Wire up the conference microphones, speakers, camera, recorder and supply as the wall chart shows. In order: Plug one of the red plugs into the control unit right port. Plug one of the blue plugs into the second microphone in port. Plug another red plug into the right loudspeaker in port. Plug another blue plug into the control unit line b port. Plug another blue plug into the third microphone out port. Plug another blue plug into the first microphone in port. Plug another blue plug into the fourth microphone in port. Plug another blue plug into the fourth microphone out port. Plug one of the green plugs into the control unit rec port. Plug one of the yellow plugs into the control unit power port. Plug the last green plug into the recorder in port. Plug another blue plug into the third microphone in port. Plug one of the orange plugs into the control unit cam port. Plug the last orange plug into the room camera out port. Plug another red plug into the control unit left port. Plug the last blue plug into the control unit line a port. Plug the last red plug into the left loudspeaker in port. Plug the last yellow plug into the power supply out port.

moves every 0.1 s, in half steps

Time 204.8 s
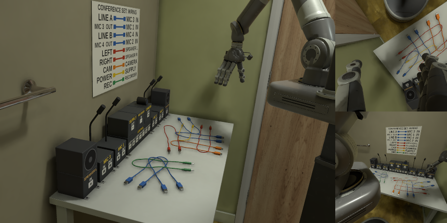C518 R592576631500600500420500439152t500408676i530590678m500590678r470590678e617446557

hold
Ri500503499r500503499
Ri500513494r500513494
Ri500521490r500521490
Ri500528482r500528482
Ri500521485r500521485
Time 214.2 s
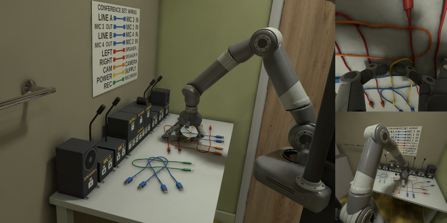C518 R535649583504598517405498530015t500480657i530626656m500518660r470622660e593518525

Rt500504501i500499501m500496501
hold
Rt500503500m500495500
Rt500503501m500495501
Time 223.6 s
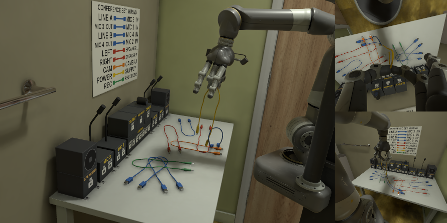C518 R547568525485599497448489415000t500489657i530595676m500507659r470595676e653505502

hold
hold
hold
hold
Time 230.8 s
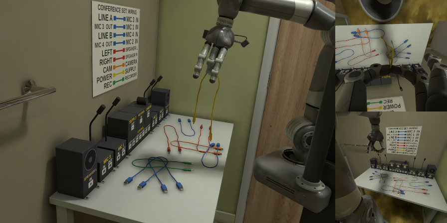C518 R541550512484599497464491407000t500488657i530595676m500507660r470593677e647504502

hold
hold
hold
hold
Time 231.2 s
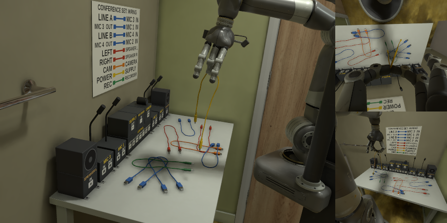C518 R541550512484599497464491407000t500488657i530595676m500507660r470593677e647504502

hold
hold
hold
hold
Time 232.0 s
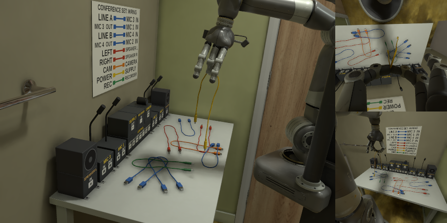C518 R541550512484599497464491407000t500488657i530595676m500507660r470593677e647504502

hold
hold
hold
hold
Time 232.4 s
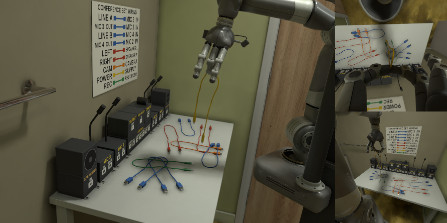C518 R541550512484599497464491407000t500488657i530595676m500507660r470593677e647504502

hold
hold
hold
hold
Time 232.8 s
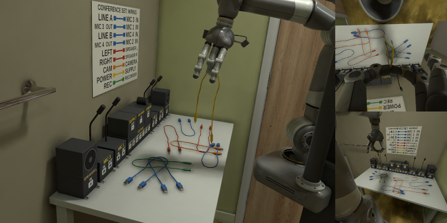C518 R541550512484599497464491407000t500488657i530595676m500507660r470593677e647504502

R500502500
R500506498
R501514496
R503532490500498502500
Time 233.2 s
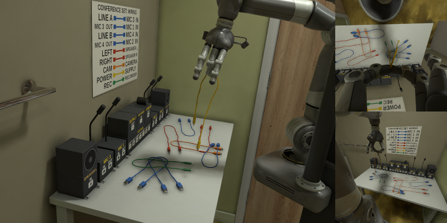C518 R541552511484599497464491407000t500488657i530595676m500507660r470593677e648504502

R507552483500496502500
R509564479498496502500t500507496m500488493r500501499
R508572477498496502500t500508495m500486491
R508574475497494504500t500510495m500484490
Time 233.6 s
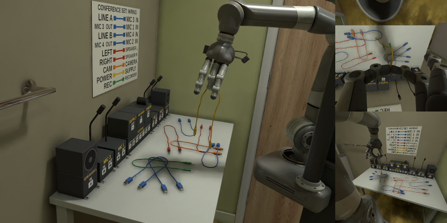C518 R542566507483598495467490406000t500488657i530595676m500507660r470594676e652504502

R508572473t500511493m500482488r500501500
R508566471498496502500t500512493m500480487
R505562466498496502500t500513492m500478485
R505560464
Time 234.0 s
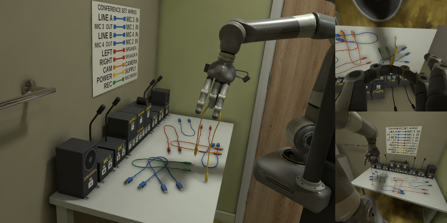C518 R543581500482598493470488405000t500489657i530595676m500506660r470595676e654505501

R506556462499498504500
R504554460497496504500
R504556458498496502500
R502556458
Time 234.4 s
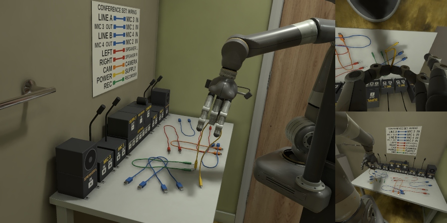C518 R544594491480598492472487405000t500489657i530595676m500506659r470595676e654505501

R501556456500498502500
R495554451
R492554448498498502500
R488556448
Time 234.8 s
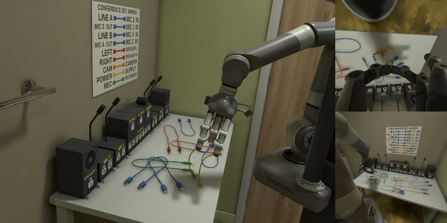C518 R543607480480598492474486405000t500489657i530595676m500506659r470595676e648504501

R488554448
R486554445
R486554445498500502500
R486554447
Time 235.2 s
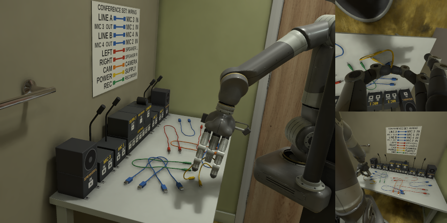C518 R540619468480598491474486405000t500489657i530595676m500506659r470595676e636503500

R488554448
R486554447
R485550449
R487544454
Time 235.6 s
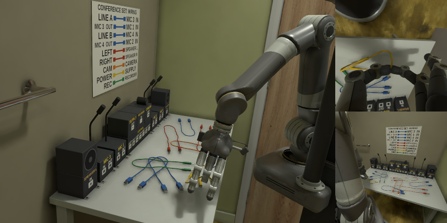C518 R537631456480597491474486405000t500489657i530595676m500506659r470595676e622505498

R488540458502500500500
R489536462
R489534462502500500500
R491534464504500499500t500512493i500499501m500480487r500499500
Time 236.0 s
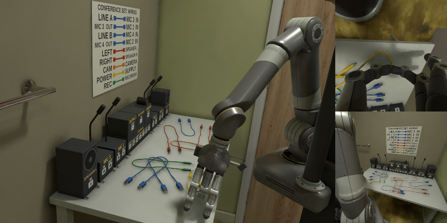C518 R534640448480598493473488404000t500489657i530595676m500506659r470595676e610508494

R489534464504500499500t500509495i500498501m500485491r500498501
R489532466504502501500t500506497i500497502m500490494r500497501e467516467
R490526470i500498501r500499501
R495516479502500500500i500500499m500488493
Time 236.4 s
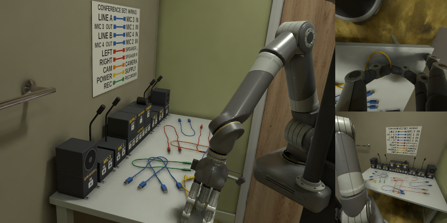C518 R532647440481598496472490404000t500488657i530593677m500507660r470593677e602512488

R497512491i500501499r500501499
Rt500508496m500486492r500501499
Rt500509495i500502500m500484490
Rt500511493m500482488
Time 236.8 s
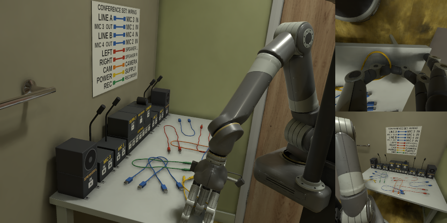C518 R531647439481598494473489405000t500489657i530593676m500507660r470594676e601512488

Rt500512493m500480487r500501500
Rt500512492m500479486
Rt500507495i500506497m500487491r500508496
Rt500498499i500520489m500501497r500520489
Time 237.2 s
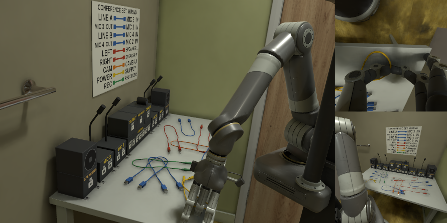C518 R531647439481598494473488405000t500488657i530594676m500506659r470598675e601512488

Rt500491501i500524487m500511500r500520488
Rt500490502i500519489m500513501r500516490
Rt500491501i500516488m500512501r500515489
Rt500495501i500508493m500506501
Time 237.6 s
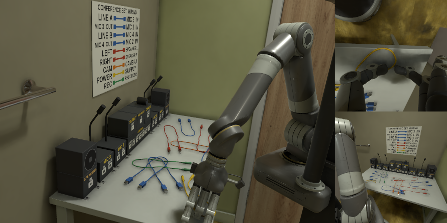C518 R531648439481598496472491404017t500479658i530618663m500519660r470620661e600512486

Rt500499500i500505496m500501500
Ri500505496
Ri500505496
Rm500499500
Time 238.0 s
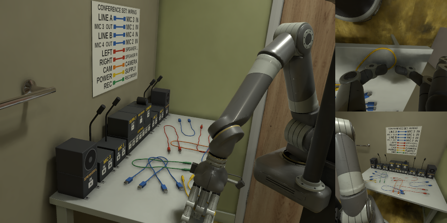C518 R531648439481598497472491404017t500479658i530623659m500519660r470624657e600512486

R500496502
R501492504
R503486507
R503478509
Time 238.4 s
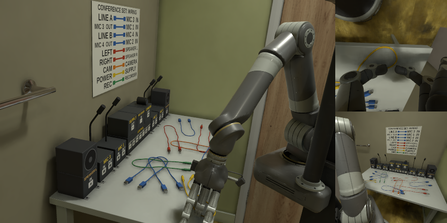C518 R532646440481598497472491404017t500479658i530625657m500519660r470624657e602512487

R503464509
R503454509
R503454507
R501458504
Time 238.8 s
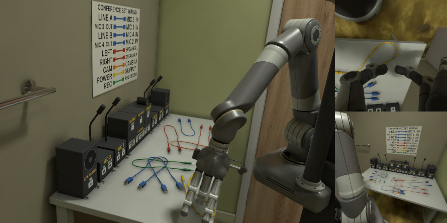C518 R532636441481598496473491404017t500479658i530625657m500519660r470624657e608509491

R500472502
R500486502
R500494500
hold
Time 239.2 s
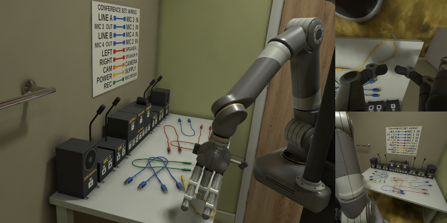C518 R532633442481598497472491404017t500479658i530625657m500519660r470624657e611508492

hold
hold
R499500504500498500500t500497500m500503500
R499500510500496500500
R495498521500492500500
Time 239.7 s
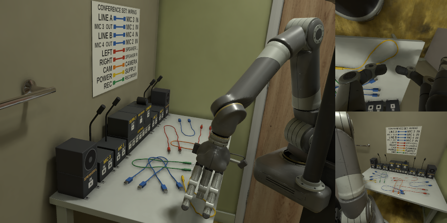C518 R532633443481598496475491404021t500477658i530625657m500521660r470624657e611508492

R492498537500488500500
R489496557502482500500
R485496575502474500500
R481494588502470500500
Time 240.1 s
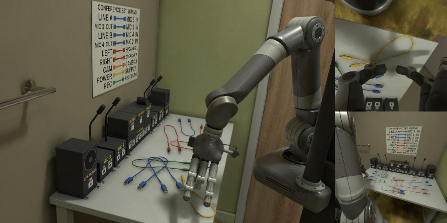C518 R529632457482598494491492401022t500476658i530625657m500522660r470624657e613507496

R479496600502468498500
R478494604502464498500
R478494604502464500500
R478494604502464500500
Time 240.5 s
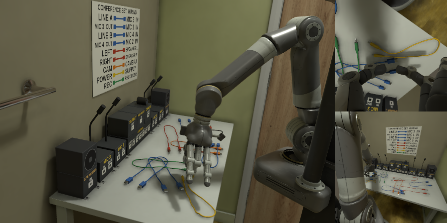C518 R525631480484598490518493402022t500476658i530625657m500522660r470624657e615506502

R478494604502464500500
R478496606504464501500
R478494606504464501500
R478494604502464500500
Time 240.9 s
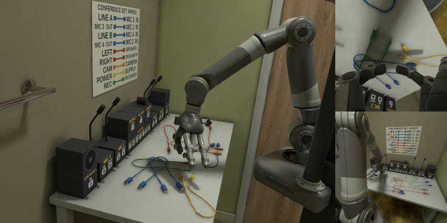C518 R520630503487598487545494411022t500476658i530625657m500522660r470624657e612507508

R478496606502464500500
R478494606504464503500
R479494600504466503500e473512530
R485496573502476500500
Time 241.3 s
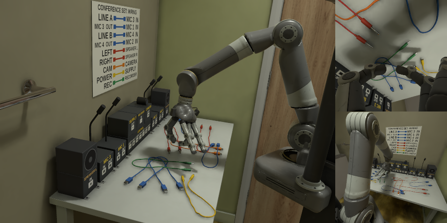C518 R515628526489598485567496425022t500476658i530625657m500522660r470624657e606510516

R490498543502484500500
R493498531502488500500e496508528
R495500532502490500500e499510544
R493500533500490500500e504512555
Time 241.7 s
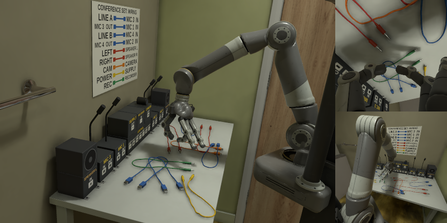C518 R514628534491598485573496432022t500476658i530625657m500522660r470624657e604512523

R493498531500490502500e506514557
R492498537502488502500e506518566
R492500543500484500500e506528582
R489502549500484500500e506538592
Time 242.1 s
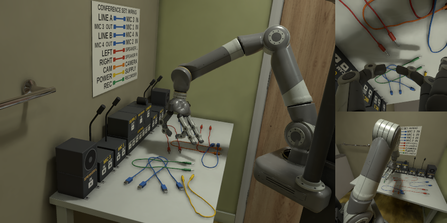C518 R512628543492598484580497441022t500476658i530625657m500522660r470624657e606516539

R490504551500484500500e510546597
R491508549500482500500e511558603
R489512549500484502500e511570605
R490514537500488502500e509560578
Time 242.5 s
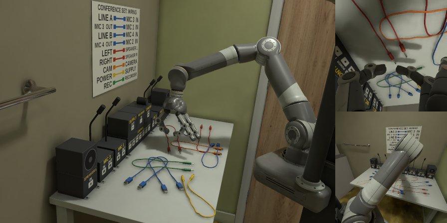C518 R510630554493598483587498451022t500476658i530625657m500522660r470624657e608529561

R495512521e503540545
R499510508502498500500e501520520
R500506502
hold
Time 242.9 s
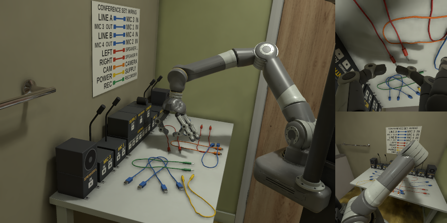C518 R510632555493598484588498453022t500476658i530625657m500522660r470624657e609535568

hold
R500500500
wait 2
R500502500500496500500e500512512
R500504498500492500500e502528529
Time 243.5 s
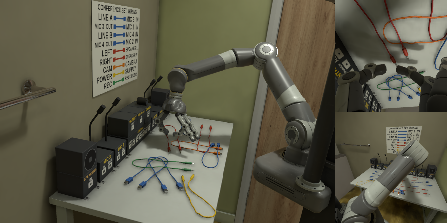C518 R509632555494598484589498454022t500476658i530625657m500522660r470624657e609536569

R500508498500488498500e502556553
R500508500500484500500e504586571
R500508500500486500500e503604573
R500504502500492500500e501608563
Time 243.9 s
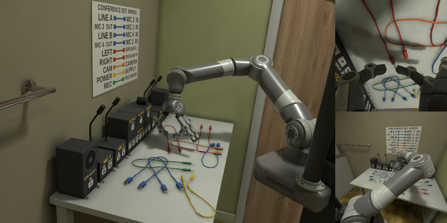C518 R510634555496598483593498464022t500476658i530625657m500522660r470624657e609553582

R497502504e497572536
R500500502500500500500e500526512
hold
hold
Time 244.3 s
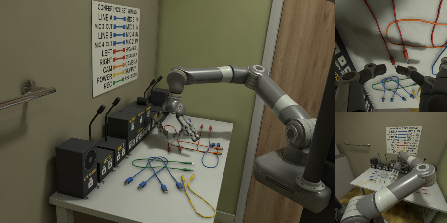C518 R509634555495598483593498465022t500476658i530625657m500522660r470624657e609562587

hold
R500504500500502500500
R500510498500506500500
R499522496500512500500
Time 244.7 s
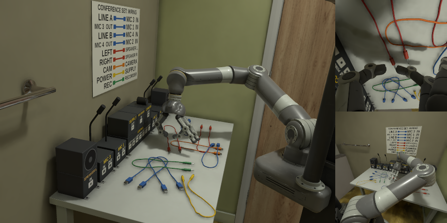C518 R509635555495598483592498461022t500476658i530625657m500522660r470624657e609563587

R497534493500516500500
R499542494500516500500
R501544494500512500500e499526510
R500538498500508500500e499526510
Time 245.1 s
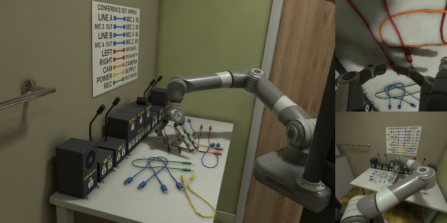C518 R509645554493598484588498452022t500476658i530625657m500522660r470624657e609567589

R500534500
R500524498
R500516500
R500508500
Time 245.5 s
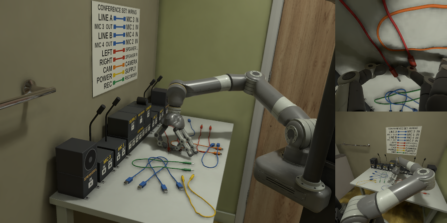C518 R509649554493598484587498451022t500477657i530625657m500522660r470624657e609570590

R500506500
hold
Rt500499501m500500501
hold
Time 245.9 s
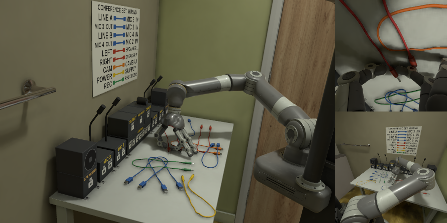C518 R509649554493598484587498451022t500477657i530625657m500521659r470624657e608570590

Rt500499502
Rt500504502m500497501
R502504502t500504501m500496501
Rm500495500
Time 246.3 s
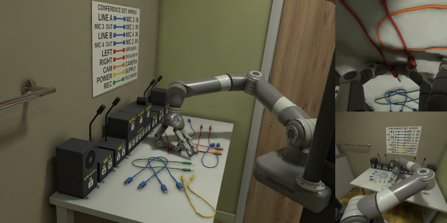C518 R509649554493598484587498451016t500480657i530625657m500519660r470624657e609570590

R504506503t500503500m500495500
R503504505t500503500m500495500
Rm500496501
R502504502t500503501m500496501
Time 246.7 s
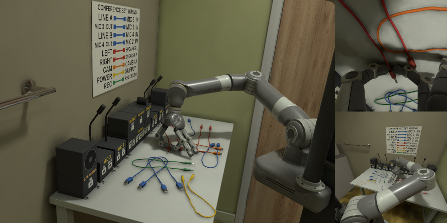C518 R509649554493598484587498451008t500482657i530625657m500514660r470624657e609570590

Rt500500499m500497499
Rt500505497i500496504m500490494r500496503
Rt500510495i500493506m500483490r500493506
Rt500511494m500482489r500493506
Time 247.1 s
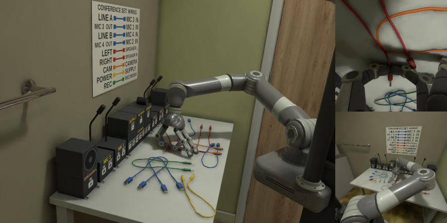C518 R510650554494598484587498451000t500485656i530624658m500508657r470620661e609570590

R500500500t500511495i500493506m500484491r500492506
R500498500i500493506m500486493r500492506
R500494500t500508497i500493506m500490496r500492506
R500488502t500506498i500492506m500492497r500492505
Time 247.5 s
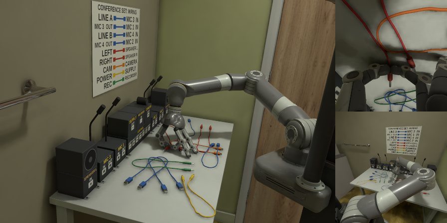C518 R510649554494599484587497451000t500485657i530620662m500508658r470611668e609570590

R498480500498506498500t500504499i500492506m500495499r500495503
R498472498495512493500t500503499i500497502m500497499r500499500
R496466497492516489500i500497502
R498466498488522484500i500497502e481494491
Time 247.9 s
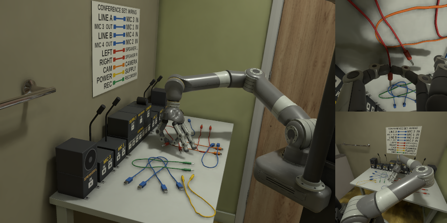C518 R509642554498598480581489443000t500485658i530613666m500508659r470609669e607567588

R498474498490518486500e485500494
R498486498495510493500r500501499
Rr500502499
R500498500r500501499
hold
Ri500499500
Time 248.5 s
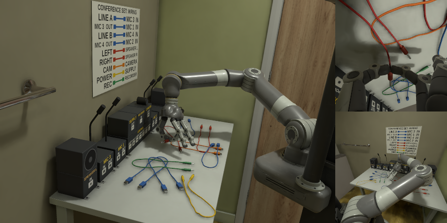C518 R509639554502597476576483438000t500485658i530611668m500508659r470610668e605566587

hold
R500500500500502500500i500501499r500502499
R500500500500506500500
R498498502500516500500i500502499r500502499
R495498503500526500500i500502499r500501499
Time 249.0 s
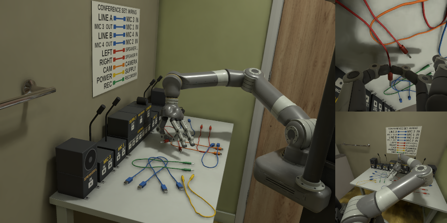C518 R509639554500597476572483433000t500485658i530612667m500508659r470612667e606566588

R493496505500540500500r500501499
R491496507498552500500i500501499r500502499e519508511
R491496509500562500500i500502499e521510511
R488496512500568500500i500502498r500502499e523504509
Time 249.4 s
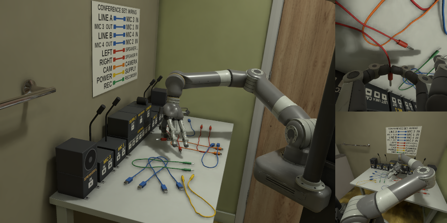C518 R507638555492597478541483411000t500485658i530613666m500508659r470614665e609567589

R489496519500566500500i500502498r500502499e521498505
R492498527500564498500i500502499e518494503
R496498540501556496500r500502499e514490500
R498498552501544496500i500501499e510492499
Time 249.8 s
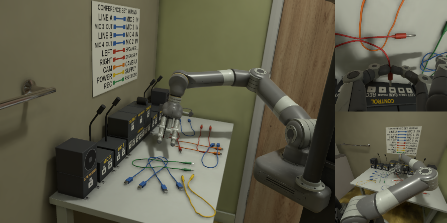C518 R504638562484597484494483402000t500485658i530617663m500508659r470617664e613566590

R502498567501532494500i500502498r500502498e504498501
R505500578501524490500i500503497r500503497
R502502579504518488500
R499506573506514489500i500506495
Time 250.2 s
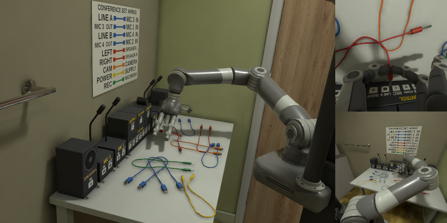C518 R505638578487599488473485405000t500485658i530615665m500508659r470615665e613565589

R495510558509508491500i500505496r500504496
R494514544511506492500
R492512525511504494500
R490510515509502495500
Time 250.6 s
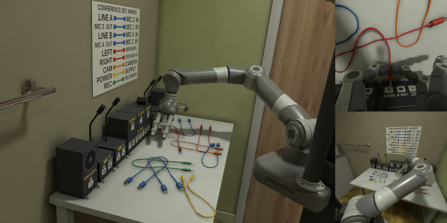C518 R504641588493600495467493406000t500485658i530617664m500508659r470614666e607563587

R493506505507500497500
R496504501i500502499r500505496
R500502500502500500500
Ri500501499
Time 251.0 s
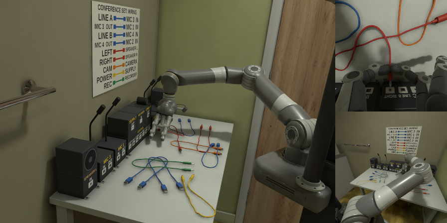C518 R503642589495600498467497406000t500485658i530618663m500508659r470615665e605563586

Ri500499501
Ri500497502r500503498
hold
Ri500499500
